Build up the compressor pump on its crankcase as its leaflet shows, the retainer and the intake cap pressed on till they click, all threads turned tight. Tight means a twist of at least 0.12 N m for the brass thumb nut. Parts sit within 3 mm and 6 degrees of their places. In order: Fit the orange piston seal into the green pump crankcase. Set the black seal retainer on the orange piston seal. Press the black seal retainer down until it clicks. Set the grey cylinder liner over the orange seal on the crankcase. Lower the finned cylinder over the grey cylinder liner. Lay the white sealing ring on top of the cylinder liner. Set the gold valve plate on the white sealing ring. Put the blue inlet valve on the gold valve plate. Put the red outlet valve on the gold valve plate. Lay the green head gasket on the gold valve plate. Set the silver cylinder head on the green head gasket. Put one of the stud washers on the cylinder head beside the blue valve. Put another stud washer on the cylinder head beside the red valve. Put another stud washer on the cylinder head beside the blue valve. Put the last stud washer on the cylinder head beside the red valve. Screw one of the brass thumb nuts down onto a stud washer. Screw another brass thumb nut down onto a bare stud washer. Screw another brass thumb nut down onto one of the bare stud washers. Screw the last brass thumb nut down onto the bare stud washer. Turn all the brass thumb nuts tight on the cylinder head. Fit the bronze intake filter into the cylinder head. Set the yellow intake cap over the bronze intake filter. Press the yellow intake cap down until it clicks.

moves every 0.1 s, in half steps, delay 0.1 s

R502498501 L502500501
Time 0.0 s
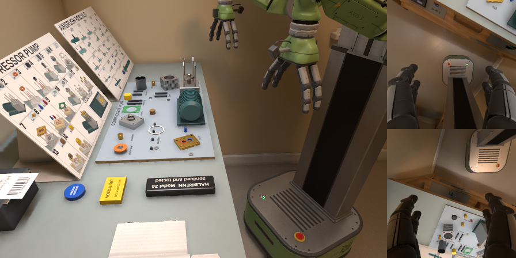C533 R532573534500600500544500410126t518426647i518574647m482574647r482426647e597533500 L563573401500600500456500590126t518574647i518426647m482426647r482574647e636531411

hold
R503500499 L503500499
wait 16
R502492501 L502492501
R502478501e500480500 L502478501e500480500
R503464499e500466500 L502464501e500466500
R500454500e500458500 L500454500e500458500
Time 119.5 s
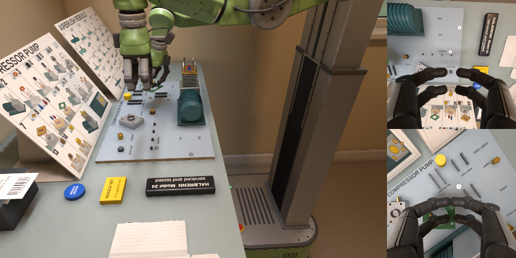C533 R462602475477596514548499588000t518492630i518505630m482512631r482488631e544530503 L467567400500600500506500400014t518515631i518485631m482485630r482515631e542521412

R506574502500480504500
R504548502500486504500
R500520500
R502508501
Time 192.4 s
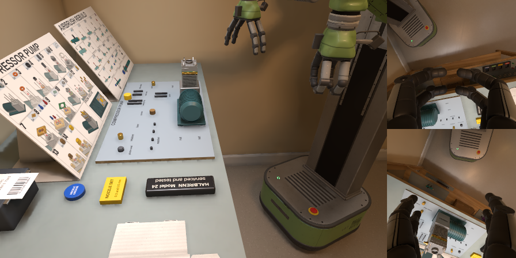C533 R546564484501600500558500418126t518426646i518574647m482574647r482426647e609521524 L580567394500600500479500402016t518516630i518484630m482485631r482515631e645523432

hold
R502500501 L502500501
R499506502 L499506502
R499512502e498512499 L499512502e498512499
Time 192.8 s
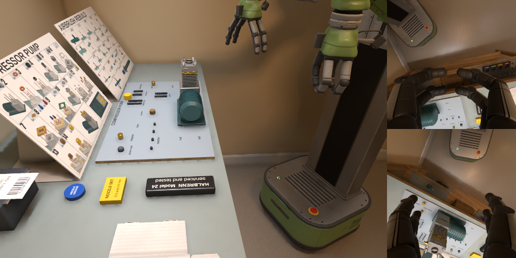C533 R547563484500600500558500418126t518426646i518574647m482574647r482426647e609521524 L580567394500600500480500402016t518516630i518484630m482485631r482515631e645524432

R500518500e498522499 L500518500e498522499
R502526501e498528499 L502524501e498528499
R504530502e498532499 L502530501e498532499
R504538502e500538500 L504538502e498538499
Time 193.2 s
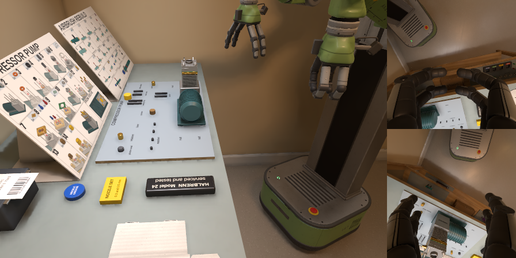C533 R546568484500600500558500418126t518426646i518574647m482574647r482426647e609527524 L580572394500600500480500402016t518516630i518484630m482485631r482515631e645529432

R502544501e498542499 L502544501e500542500
R502550501e498546499 L502548501e500546500
R501550503e498548499 L501548503e498548499
R501546503e498548499 L501546503e498548499
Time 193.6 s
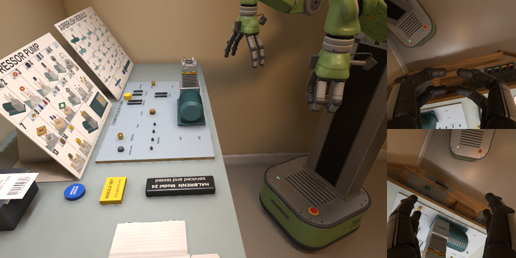C533 R547578484500600500558500418126t518426646i518574647m482574647r482426647e609536525 L580582394500600500479500402016t518516630i518484630m482485631r482515631e645539432

R502544501e498546499 L502544501e498546499
R502544501e498546499 L502544501e498544499
R502544501e498546499 L502544501e498544499
R502542501e498544499 L502542501e498544499
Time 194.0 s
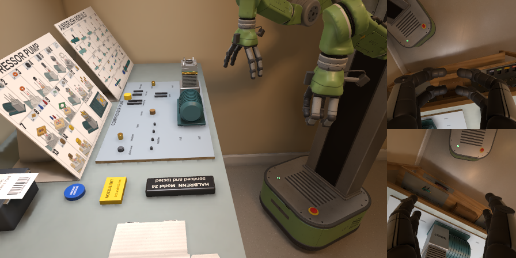C533 R547588484500600500558500418126t518426646i518574647m482574647r482426647e609546524 L580591394500600500480500402016t518516630i518484630m482485631r482515631e645548432

R502544501e498544499 L502542501e498546499
R502544501e498546499 L502544501e498546499
R501544503e498546499 L502544501e498546499
R501546503e498546499 L502546501e498546499
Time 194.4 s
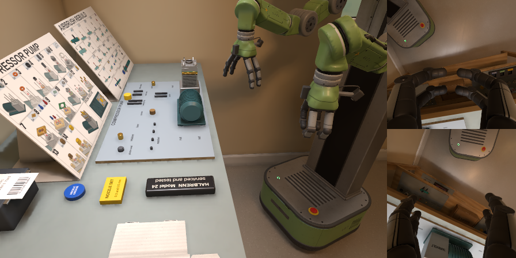C533 R546597484500600500558500418126t518426646i518574647m482574647r482426647e609555524 L580601394500600500480500402016t518516630i518484630m482485631r482515631e645558432

R502544501e498544499 L502542501e498544499
R502544501e498544499 L501544503e498544499
R502542501e498544499 L501542503e498544499
R502542501e498544499 L502542501e498544499
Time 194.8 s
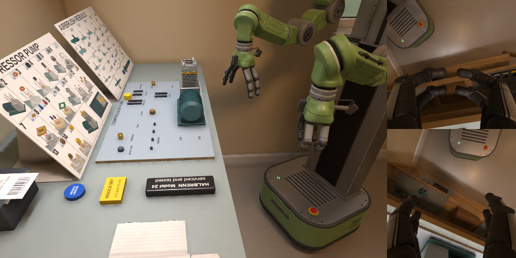C533 R546607484500600500558500418126t518426646i518574647m482574647r482426647e609565525 L580610394500600500480500402016t518516630i518484630m482485631r482515631e645567432

R502542501e498544499 L502542501e498544499
R502542501e498544499 L502542501e498544499
R502544501e500546500 L502544501e498544499
R502542501e498544499 L502542501e498544499
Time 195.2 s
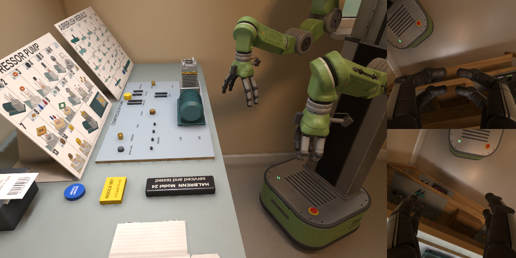C533 R547616484500600500558500418126t518426646i518574647m482574647r482426647e609574524 L580620394500600500479500402016t518516630i518484630m482485631r482515631e645577432

R501542503e498542499 L502542501e498544499
R501544503e498544499 L502542501e498544499
R502542501e498544499 L500542500e498542499
R502540501e498542499 L501540503e498542499
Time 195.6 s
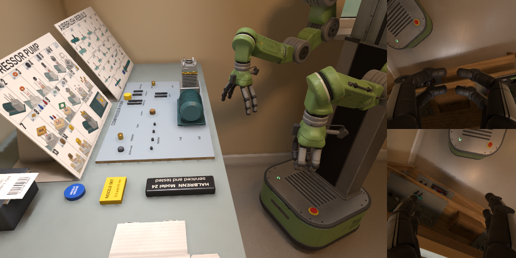C533 R547626484500600500558500418126t518426646i518574647m482574647r482426647e609583525 L580629394500600500480500402016t518516630i518484630m482485631r482515631e645586432

R502540501e498542499 L501540503e498542499
R502544501e498544499 L502544501e500544500
R502540501e498542499 L502542501e498542499
R502540501e498540499 L502540501e498542499
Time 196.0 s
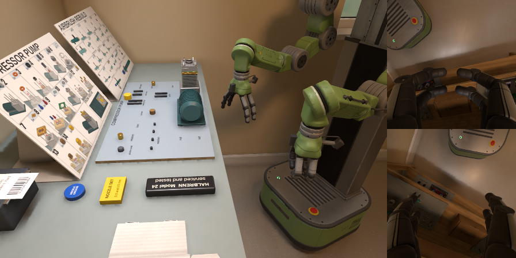C533 R547634484500600500558500418126t518426646i518574647m482574647r482426647e609592524 L580638394500600500480500402016t518516630i518484630m482485631r482515631e645595432

R502540501e498542499 L502540501e498542499
R502542501e498542499 L502540501e498542499
R500540500e498540499 L500538500e498540499
R499538502e498538499 L500536500e498538499
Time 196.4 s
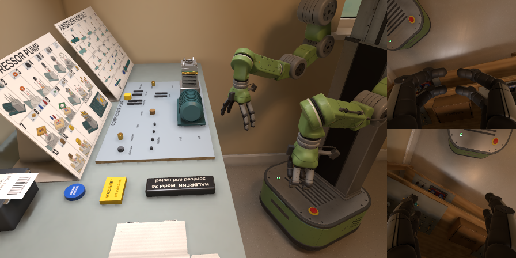C533 R547643484500600500558500418126t518426646i518574647m482574647r482426647e609601524 L580646394500600500480500402016t518516630i518484630m482485631r482515631e645603432

R501538503e498540499 L502538501e500538500
R502538501e500540500 L502540501e500540500
R502536501e498540499 L502538501e498540499
R502538501e498540499 L502538501e498540499
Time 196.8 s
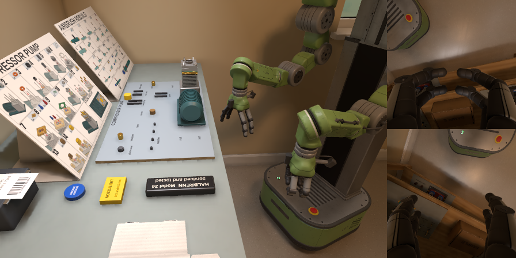C533 R547651484500600500558500418126t518426646i518574647m482574647r482426647e609609524 L580655394500600500480500402016t518516630i518484630m482485631r482515631e645612432

R502540501e498540499 L501538503e498540499
R502538501e498538499 L501536503e498538499
R502532501e498536499 L500532500e498536499
R500526500e498532499 L500526500e498532499
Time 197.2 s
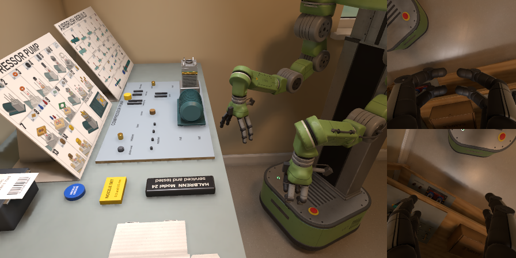C533 R547659484500600500558500418126t518426646i518574647m482574647r482426647e609617524 L580663394500600500479500402016t518516630i518484630m482485631r482515631e645620432

R500520500e497526497 L502520501e497528497
R502514501e499518497 L502514501e499518497
Re498508499 Le499508497
hold
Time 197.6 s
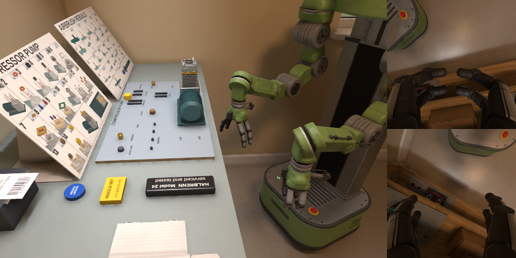C533 R547663484500600500558500418126t518426646i518574647m482574647r482426647e609621524 L580667394500600500480500402016t518516630i518484630m482485631r482515631e645624432

hold
R497514507500504500500t500502500i500499500m500499500r500501500
R491530516500510500500t500508500i500493500m500493500r500506500
R483556530499520502500t500513500i500488500m500488500r500511500
